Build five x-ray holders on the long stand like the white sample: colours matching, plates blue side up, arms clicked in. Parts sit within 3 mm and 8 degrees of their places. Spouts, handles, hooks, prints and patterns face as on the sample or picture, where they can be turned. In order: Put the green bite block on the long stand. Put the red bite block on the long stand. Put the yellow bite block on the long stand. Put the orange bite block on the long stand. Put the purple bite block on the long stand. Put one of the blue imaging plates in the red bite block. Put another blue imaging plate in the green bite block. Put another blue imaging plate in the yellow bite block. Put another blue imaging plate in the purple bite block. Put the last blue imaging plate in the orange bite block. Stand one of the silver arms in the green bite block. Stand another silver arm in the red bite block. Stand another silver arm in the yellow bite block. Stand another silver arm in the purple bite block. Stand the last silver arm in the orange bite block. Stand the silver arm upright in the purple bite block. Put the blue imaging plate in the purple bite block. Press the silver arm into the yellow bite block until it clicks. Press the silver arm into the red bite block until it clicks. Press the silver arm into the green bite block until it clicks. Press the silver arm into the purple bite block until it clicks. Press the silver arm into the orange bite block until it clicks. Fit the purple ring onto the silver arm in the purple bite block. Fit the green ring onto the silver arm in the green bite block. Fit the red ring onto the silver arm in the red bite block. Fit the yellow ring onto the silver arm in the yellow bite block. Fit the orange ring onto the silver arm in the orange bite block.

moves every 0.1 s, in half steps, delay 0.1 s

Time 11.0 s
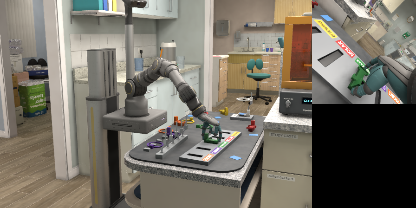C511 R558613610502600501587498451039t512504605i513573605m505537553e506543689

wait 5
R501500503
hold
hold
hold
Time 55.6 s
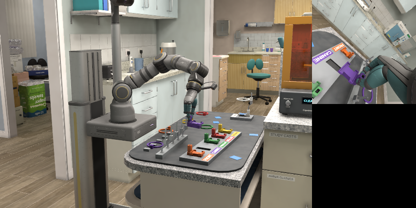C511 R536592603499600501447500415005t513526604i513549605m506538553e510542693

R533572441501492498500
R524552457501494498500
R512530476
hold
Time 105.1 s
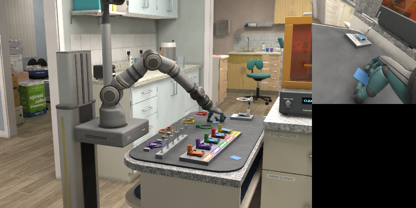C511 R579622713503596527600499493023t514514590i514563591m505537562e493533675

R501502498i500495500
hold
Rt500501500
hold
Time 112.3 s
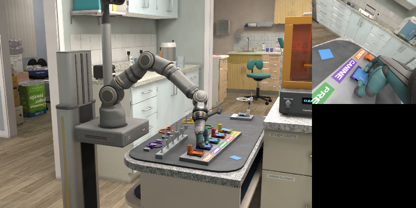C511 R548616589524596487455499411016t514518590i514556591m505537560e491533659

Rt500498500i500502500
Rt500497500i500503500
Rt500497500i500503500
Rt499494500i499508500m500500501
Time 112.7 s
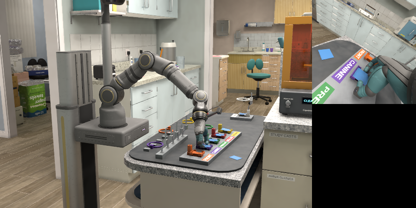C511 R548616589524596487455499411019t514516590i514558591m505537560e491533659

Ri499509500
Rm500500502
hold
R501496498
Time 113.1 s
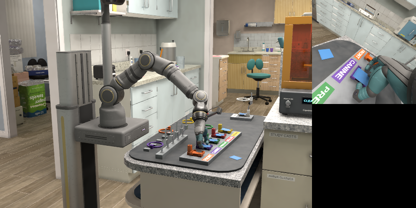C511 R548616589524596487455499411028t513511591i513567591m505537562e491533659

R503484497
R511472493499500496500
R534472479493502487500
R562482463490504478500
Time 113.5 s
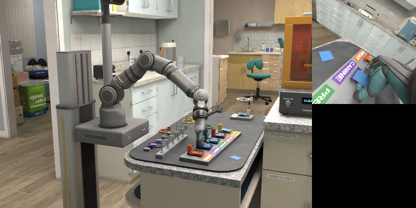C511 R550613588526596487455500411029t513511591i513568591m505537562e491533659

R583496451486506472500
R593506445482508469500
R590516447482508469500
R583522451484506472500
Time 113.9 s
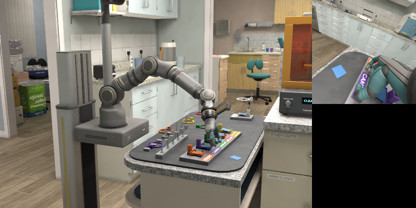C511 R565612579540589477451500413029t513511591i513568591m505537562e497545654

R566522462486504477500
R546518473491504482500e512566474
R526510485495502490500e504538482
hold
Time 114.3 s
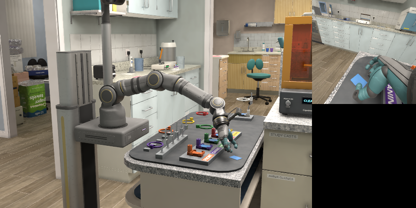C511 R577615573550581470448500415029t513511591i513568591m505537562e501558650

hold
hold
R499516497499500497500
R499530497
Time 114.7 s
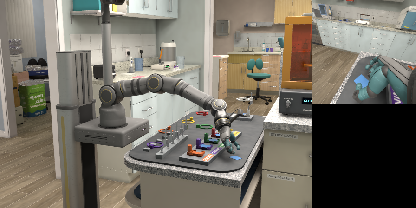C511 R577616572551580469448500415029t513511591i513568591m505537562e501559650

R501538498
R500530500
R500518500
hold
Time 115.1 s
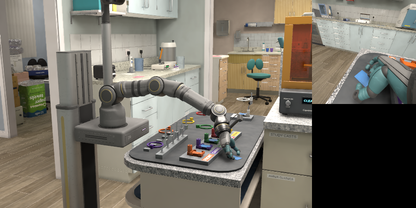C511 R577622572552579468448500415029t513511591i513568591m505537562e501562649

hold
Rt500503500i500497500
Rt500505500i500495500
hold
Rt500504500i500495500
Rt500503500i500495501
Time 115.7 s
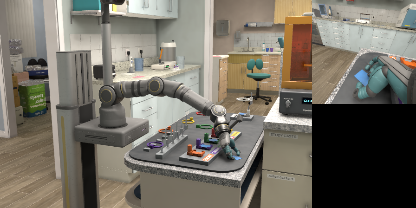C511 R577622572552579468448500415024t514514591i514564591m505537562e501562649

hold
R500502500i500495501
Rt500502500i500496500
Rt500502500i500497500
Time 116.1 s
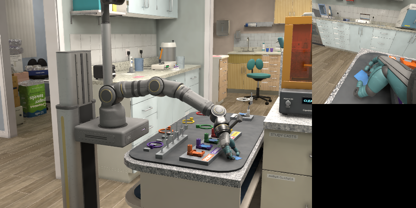C511 R577622572552579468448500415019t514517591i514561592m505537562e501562649

Rt500504500
Rt499501499i500497499
R500502500t500503499i501495499m500500497
hold
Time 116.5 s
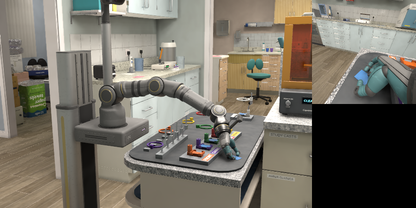C511 R577622572552579468448500415016t514519590i514558591m505537562e501562649

Rt500503499
Rt500504499m500500497
Ri500496499
Rm500500497
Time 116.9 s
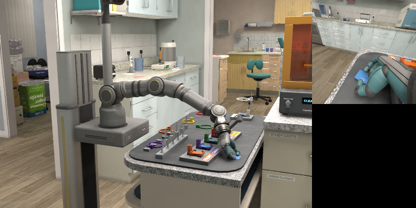C511 R577622572552579469448500415015t515519590i515558591m505537558e501562649

Rt499502499i500497499
Rt499501499
Rt499500500i500498500m500500501
hold
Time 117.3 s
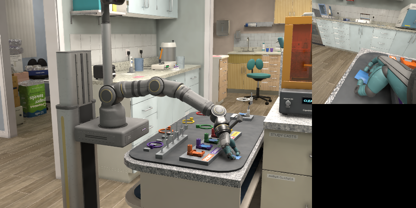C511 R577622572552579468448500415015t514520590i514558591m505537556e501562649

R500494500m500500502
R500486500i500499500m500500502
R500480500m500500503
R498478499t500499500
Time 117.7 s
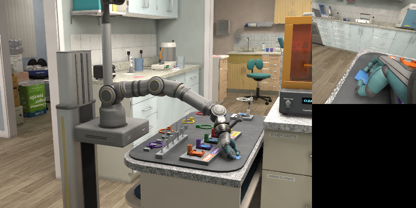C511 R577621572552579469448500415015t514519591i514558592m505537558e501561649

R498484499m500500502
hold
Rm500500501
hold
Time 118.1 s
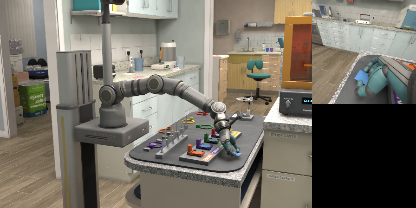C511 R577618572552579469448500415016t514518591i514557592m505537561e501559649

Rt500501499
R496498499
R482490496501500504500
R461478496504498508500t500502500
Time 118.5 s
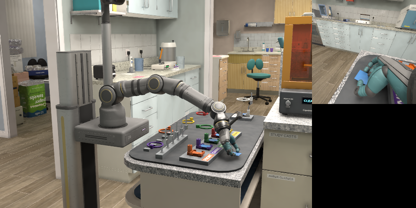C511 R576618572551580469448500415016t514519590i514557592m505537561e501558650

R431470493508498513500i500498499m500500499
R406468491511496518500
R390468489512496521500m500500498
R386472489514496523500m500500499e449420501
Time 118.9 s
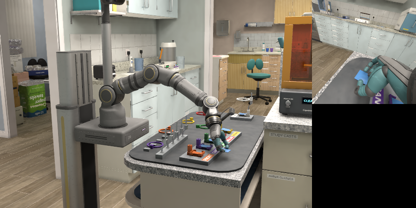C511 R561613570544586474450500413015t514519591i514557592m505537560e494543650

R386482489514498523500t500501499
R392494489514498523500m500500501
R419506491509498518500t500500499
R449514495507498511500i500499500
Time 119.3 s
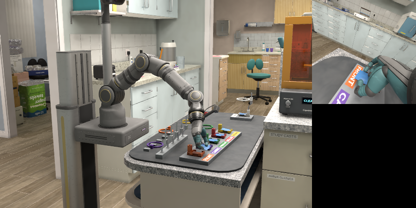C511 R542611569533593482451500413015t514519591i514558592m505537560e486533649

R477514499m500500501
R492506500501500503500
Rt500501500i500498499
hold
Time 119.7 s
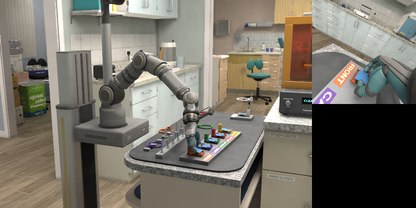C511 R539613569530594483452500412016t514519590i514558592m505537561e485532649

R501500498m500500499
hold
R501500498499498497500
R500500500496496492500
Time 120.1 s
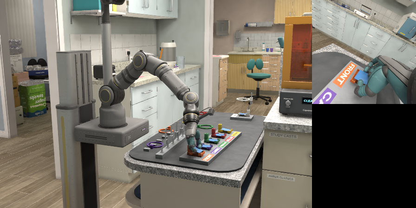C511 R539613569531594483452500412015t514519591i514558592m505537560e485533649

R500500500494494492500m500500501
R500500500495494490500i500499500
R501500498496494492500
R501500498496496492500
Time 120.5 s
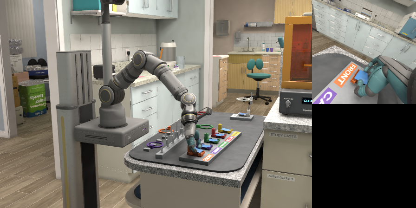C511 R539613569536591481455500411015t514519591i514558592m505537561e485531650

R499504497496496492500t500500499
R499510497
R500514500
R500514500
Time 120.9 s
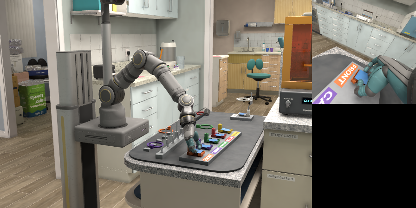C511 R539614568540590481457500410016t514519590i514558592m505537561e485531651

R500510500t500501500i500498499
Rt500502500i500497499m500500499
Rm500500498
hold
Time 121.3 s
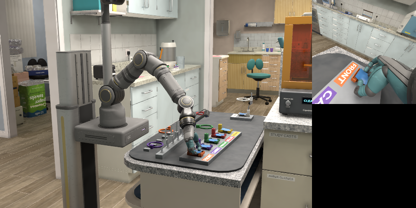C511 R539615568540590480457499410015t514519591i514557591m505537560e486532651

Rm500500498
Rt500501499i500498500
R502496501
R501490503i500499500m500500501
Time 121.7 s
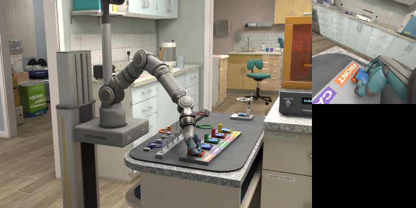C511 R539615568540590480457499410015t514519591i514557591m505537558e486532651

R502490501
Rt500500499m500500502
hold
hold
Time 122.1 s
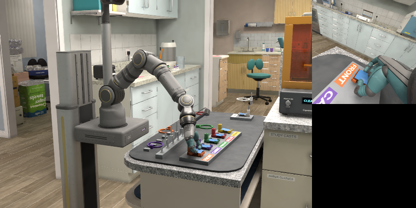C511 R539614568540590481457500410015t514519590i514558592m505537560e485531651

Rt500501500i500497499
Rt500502500m500500499
R500500500500496500500m500500498
R499502502500494500500
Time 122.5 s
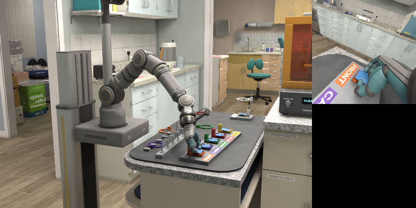C511 R539614568540590481457500409015t514519591i514558592m505537560e485531651

R500508500m500500498
R500512500t500501499m500500499
R500510500500498500500i500498499
Rm500500501
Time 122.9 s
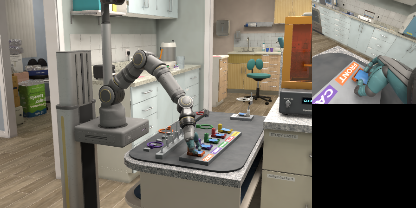C511 R539615569540590482460499409015t514520591i514558592m505537558e485531651

Rt500499500m500500502
Ri500498500
Rm500500502
Rt500501500i500499500m500500501
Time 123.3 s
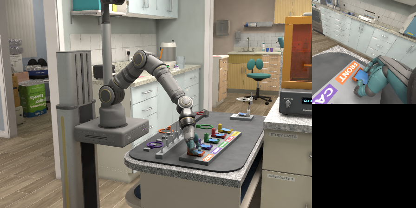C511 R539616569540590482460499408016t515518591i514557592m505537560e485531651

Rt500501500m500500499
Rt500500499i500501500m500500499
Rt500498500i500502500
Rt500497500i500503500
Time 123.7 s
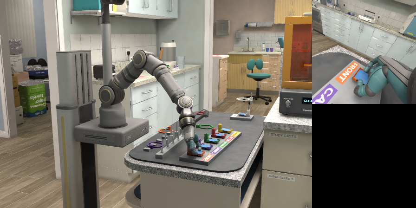C511 R539616569540590482460499408016t515518590i514558592m505537559e485531651

Rt499497500i499503500
Rt499494500i499507500m500500501
Rt497495500i499508500m500500502
Rt498496500
